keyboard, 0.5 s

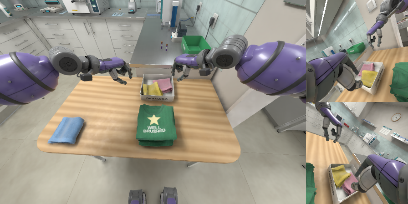R 111 305 397, -15 97 19, -62 -24 74, 11, tips 15 28 124, 16 65 125, 7 43 74, -10 40 66. L -120 307 377, 33 93 16, -63 34 -70, 11, tips 15 -28 124, 15 -65 125, 7 -43 74, -10 -40 66. Base. Head 0 52. Camera 1311, 0 78 62, 100 0 0

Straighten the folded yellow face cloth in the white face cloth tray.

R> x1 L> x1 B 1 -7 0.0
